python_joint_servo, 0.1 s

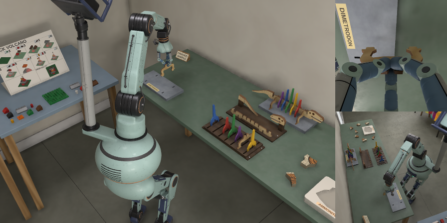R joints -10 20 92 -6 60 66, 483 67 128, -3 -7 -100, 60 -80 4, 2, tips 0 -8 145, 7 2 146, -11 6 147. Torso joints 198. Base. Camera -1156 -811 1282, 68 37 -64, 44 -90 -5
arm.servo_j([-0.170, 0.346, 1.603, -0.111, 1.054, 1.150])
arm.gripper.move(0.002)
arm.move_thumb(0.000, -0.008, 0.145)
arm.move_index(0.007, 0.002, 0.146)
arm.move_middle(-0.011, 0.006, 0.147)
torso.move(0.198)
base.move(0.000, 0.000, 0.000)

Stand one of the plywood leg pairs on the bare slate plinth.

arm.servo_j([-0.270, 0.383, 1.590, -0.128, 1.041, 1.277])
arm.gripper.move(0.000)
arm.move_thumb(0.001, 0.000, 0.141)
arm.move_index(-0.001, -0.001, 0.142)
arm.move_middle(0.001, -0.002, 0.140)
